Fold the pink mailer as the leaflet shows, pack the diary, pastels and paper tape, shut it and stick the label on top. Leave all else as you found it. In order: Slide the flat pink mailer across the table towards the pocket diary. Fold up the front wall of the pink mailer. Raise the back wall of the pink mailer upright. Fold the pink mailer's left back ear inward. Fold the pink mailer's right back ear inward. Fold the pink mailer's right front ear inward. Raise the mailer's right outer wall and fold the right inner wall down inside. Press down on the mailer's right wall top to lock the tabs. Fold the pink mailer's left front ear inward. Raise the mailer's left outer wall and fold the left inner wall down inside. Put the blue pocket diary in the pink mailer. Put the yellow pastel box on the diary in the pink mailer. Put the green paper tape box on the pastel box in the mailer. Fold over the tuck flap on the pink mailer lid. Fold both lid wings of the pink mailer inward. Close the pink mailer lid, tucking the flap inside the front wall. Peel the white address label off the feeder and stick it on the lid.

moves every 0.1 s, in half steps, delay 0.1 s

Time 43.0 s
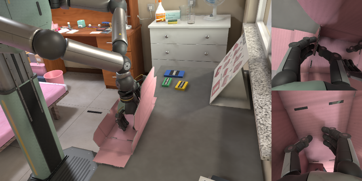C529 R481666456499600501407499537029t500478643i523522646m500525646r477526646e428553425 L495659488542588477480485403000t500503642i523492645m500487646r477482645e472551566

Rt500497501
L488512500
Rt500496501i500502500
L490512500500500506500t500482489i500512496m500513495r500506498
L490512494498488510500t500486492i500510497m500510496r500503499
L490512486494474514500t500489494i500508498m500509497r500502499
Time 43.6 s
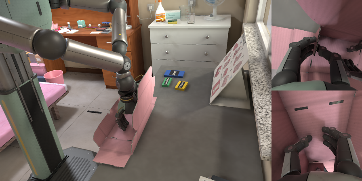C529 R481666456499600501407499537029t500478644i523523646m500525646r477526646e428553425 L494660488542588477480484403000t500503642i523492645m500487646r477482645e472551566

L490512480492466516500t500491495i500506498m500508497r500501499
L492512478490462518500t500492496i500506499m500507498
L496512476490456518500t500492496i500505499m500506498r500501500
L498514476492452518500t500493496i500504499r500500501
L500516478494454518500m500505498
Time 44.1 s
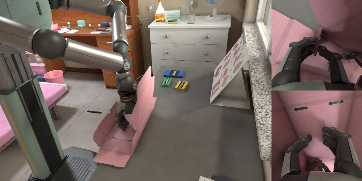C529 R481666456499600501407499537029t500478644i523524646m500524646r477526646e428553425 L494660483538591483515476404000t500504643i523492646m500487646r477481645e471556561

L500518482494462516500t500493497
L498522488496476510500i500503500m500504499
L496526492r500498500
L498530496500496504500
L498530498i500504499
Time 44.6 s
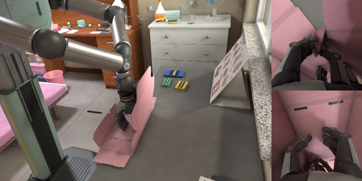C529 R481666456499600501407499537029t500477644i523523646m500524646r477525646e428553425 L495662480534594489544474414000t500505643i523491646m500487646r477481646e469561554

L498532498
L498534498t500494497i500506498
L498536498
L498538496
hold
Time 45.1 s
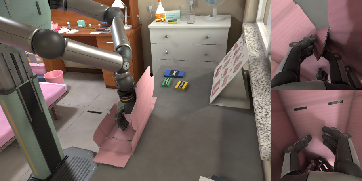C529 R480666456500600500407500537029t500477644i523524646m500523646r477525646e428553425 L495665480533594490545475414000t500505643i523492646m500487646r477482642e468562553

hold
hold
R502514496502500498500t500497501i500501501m500501501 L498532494t500487493i500508497m500507498r500498504
R500514494508500496500t500496501i500502501m500503501r500501501 Lt500479488i500512495m500512496r500503503
R500512494512500496500t500494501i500504501m500504501r500503501 Lt500478486i500513494m500513495
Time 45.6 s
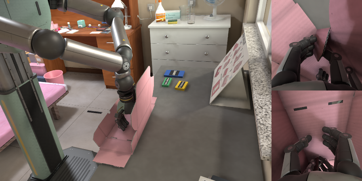C529 R480666456501600502407500537029t500477644i523524646m500523646r477525646e427554423 L495666480532594490544476414000t500505643i523492646m500488645r477484640e468562553

R502512494512500496500r500503500 Lr500503503
R502512494510502496500t500493501i500505502m500505501 Li500513495
R502506496510502496500t500492501i500506502m500505500
R502484494t500491501i500507503m500505500 L498528494
R500454492t500492501i500508503m500503500e496464468 L498524496
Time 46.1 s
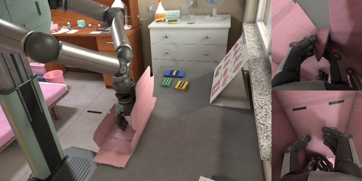C529 R480666456503599510407499537037t500473645i523524645m500528647r477527647e424553416 L495666480532594490545475414000t500504643i523492645m500488645r477486640e468563553

R498426488i500503501m500500501 L496520498
R488410480502500498500t500496500i500499499m500499500 L496518500
R464408452506498498500t500498500i500498499
R442414422510496498500t500502500
R437438402514498496500t500504500i500499500
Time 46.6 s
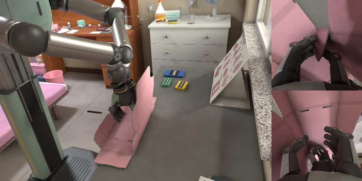C529 R477647450505599512407500537044t500466645i523529647m500528647r477527647e420541403 L495666479532594489545475414000t500504643i523492645m500488645r477486641e468562553

R447464390516500496500
R477500386522506496500e420498429
R511528388528512496500
R527550414524514498500
R532562446518512500500
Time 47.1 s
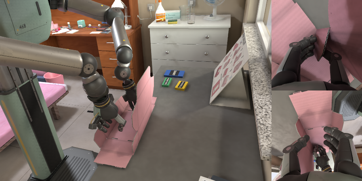C529 R468641421510595530408497540041t500470645i523528647m500528647r477528647e398537380 L495666479532594490545475414000t500504643i523492646m500488645r477486641e468562553

R530568474510508500500
R522566488506506500500
R512542496
hold
hold
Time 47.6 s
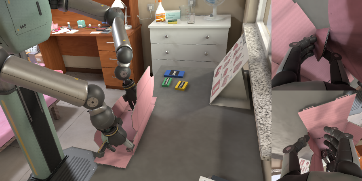C529 R475657413512591539411492546040t500470645i523528647m500528647r477528647e402549385 L495666479532594490545475414000t500504643i523492646m500488645r477486641e468562553

hold
hold
R500500502
R500500504
R502500506
hold
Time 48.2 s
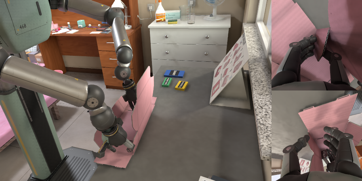C529 R475657413513591539411493546040t500470645i523528647m500528647r477528647e402549385 L495666479532594490545475414000t500504643i523492646m500488645r477486641e468562553

hold
R504502504
R522502518
R540504532
R540504532
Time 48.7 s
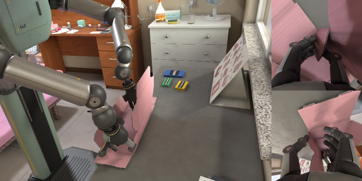C529 R477657415513591539411493546040t500470645i523528647m500528647r477528647e404549387 L495666479532594490545475414000t500504643i523492646m500488645r477486641e468562553

R526502536502496498500
R492502540502490496500
R464502546502484496500t500506499
R454502552500480496500t500510499
R462502552500480496500t500511499
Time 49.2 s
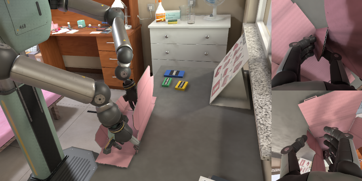C529 R479658418514592537411496545047t500463645i523528647m500528647r477528647e405550388 L496666480532594491545476414000t500504643i523491646m500488645r477487641e468562553

R472502544498482496500t500508499
R476502532496486496500t500506499 L494518500
R482500536494490496500
R488500538492494496500
R496500540490498494500t500502500e510496508
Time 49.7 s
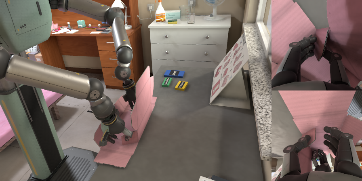C529 R472658430513593536405501533037t500473644i523528647m500528647r477528647e402549386 L495666479532594490545475414000t500504643i523492646m500489645r477487641e468562553

R504502540486500490500t500501500e516494512
R510504540482502488500t500499500e520500518
R512506538480504486500
R516506534480504484500t500498501
R520506528480504482500t500498501
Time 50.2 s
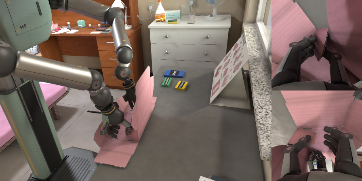C529 R473659440522595522406514532037t500474644i523528647m500528647r477528647e406549389 L495666479532594490545475414000t500504643i523492646m500489645r477487641e468562553

R524506524482504480500t500497501
R526506520484504478500
R526506514486504478500t500497500
R524506508490502480500t500497500
R520504504494502486500t500497500
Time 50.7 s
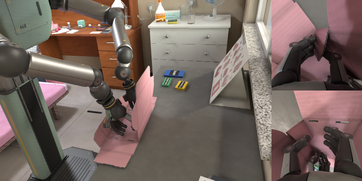C529 R480661446540591505412536532038t500472645i523528647m500528647r477528647e410552394 L495666479532594490545475414000t500504643i523492646m500489645r477487641e468562553

R512500504
R494490508504500510500
R474478512510498524500
R460456510512504528500t500498500
R452438508516516526500t500498500
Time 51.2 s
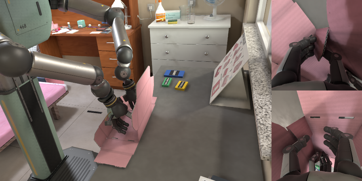C529 R480659448538592506412534532040t500470645i523528647m500528647r477528647e411552395 L496666479532594490545475414000t500504643i523492646m500489645r477487641e468562553

R446424500520530524500e480460466
R440418492522542522500t500501500
R434432478520544518500
R430452466516540514500
R426468458514532510500
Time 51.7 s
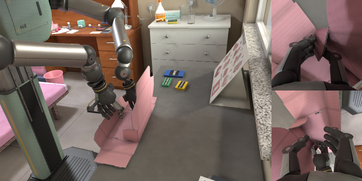C529 R465641447523596515421510560041t500469645i523528647m500528647r477528647e404543385 L495666479532594490545475414000t500505643i523492646m500489645r477487641e468562553

R422480456510520502500
R412508467500494482500
R408532479488472462500
R424542488482466458500e390532465
R452540496482472464500e420530483
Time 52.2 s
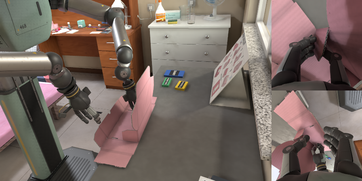C529 R443640437534593516425516565040t500470645i523528647m500528647r477528647e377544370 L495666479532594490545475414000t500505643i523492646m500489645r477487641e468562553

R464542500482474468500e430532490
R466542500480474468500
R470552496482478472500
R480578498488484482500
R494588504492490492500
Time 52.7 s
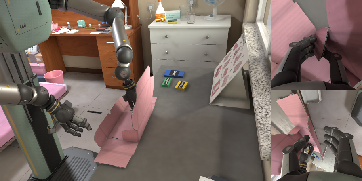C529 R432652436556582512422548540040t500470645i523528647m500528647r477528647e358554367 L495666479532594490545475414000t500505643i523492646m500489645r477487641e468562553

R502574508496494496500
R510542504
R520514498500498500500
R532494492500498502500e524488500
R544480488500496506500e532474496
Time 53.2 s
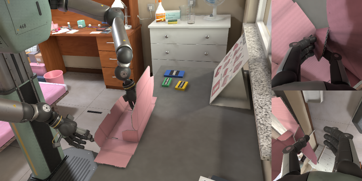C529 R434667436559580512422552534040t500470645i523528647m500528647r477528647e362563371 L495666479532594490545475414000t500505643i523492646m500489645r477487641e468562553

R548472488500494512500
R548470490500492518500
R544474496500492520500
R542478506498492522500
R536482516496494522500
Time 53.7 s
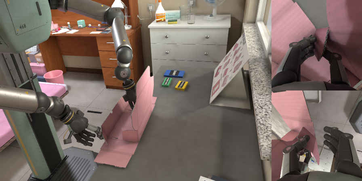C529 R445661434549586515415543530039t500471645i523528647m500528647r477528647e372556371 L495666479532594490545475414000t500505643i523492646m500489645r477487641e468562553

R534484522494498520500
R530486528492502518500
R524490534490504514500
R518494538490508512500
R514498542492516510500t500498501
